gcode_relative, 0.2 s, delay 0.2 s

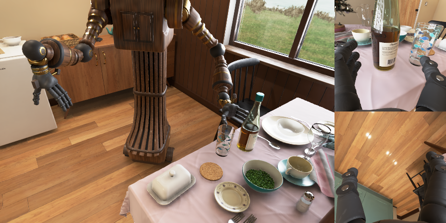R 699 -237 230, 0 0 -100, 0 100 0, 126, tips 0 -75 145, 23 74 147, 0 74 147, -23 74 147. L 471 608 88, 96 28 -2, 28 -96 0, 120, tips 0 69 145, 23 -68 146, 0 -68 146, -23 -68 146. Camera 1393 387 715, -83 -13 -55, -17 99 2

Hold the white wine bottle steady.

T2 G91 G1 X0.7 Y1.4 Z0.6 A0.2 B0.0 C0.3 S120.0
